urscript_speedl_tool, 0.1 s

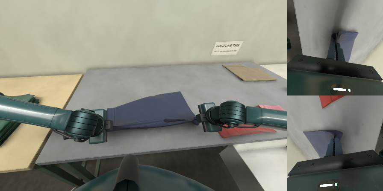R 260 447 321, -5 86 51, 9 51 -86, 3. L -159 424 264, -3 87 49, -10 -49 87, 5. Base. Head -6 42. Camera 1340, 0 67 74, 100 0 0

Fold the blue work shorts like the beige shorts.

speedl(in_tool([-0.001, 0.076, 0.018, 0.08, -0.01, 0.00]), a=5) # right
rq_move(242) # right
speedl(in_tool([0.003, -0.101, 0.027, -0.07, -0.02, 0.01]), a=5) # left
rq_move(255) # left
set_base([0.000, 0.000, 0.00])
set_head([0.00, 0.00])
